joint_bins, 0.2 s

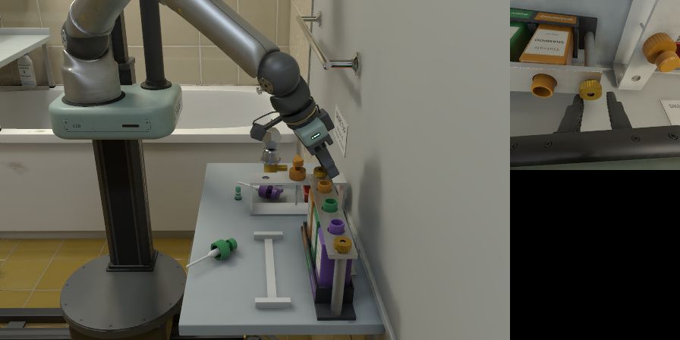R joints -33 55 27 75 4 36 -59, 442 578 150, -10 48 -87, -98 -20 0, 32. Torso joints 521. Camera 1324 417 572, -90 1 -44, 1 100 0

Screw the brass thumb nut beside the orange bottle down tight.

142 121 133 146 129 122 120 73 128
